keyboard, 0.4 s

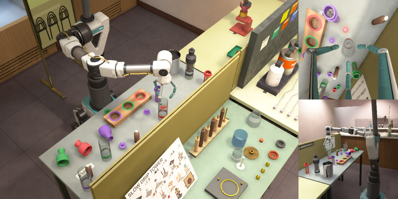R 70 1361 1279, 0 100 0, 67 0 -74, 71, tips 0 -42 199, 36 21 199, -36 21 199. Base. Camera 1546, -1 73 68, 100 1 0

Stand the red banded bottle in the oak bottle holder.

> a2 f44 s1 x22 thumb 0 10 0 index -9 -5 0 middle 9 -5 0
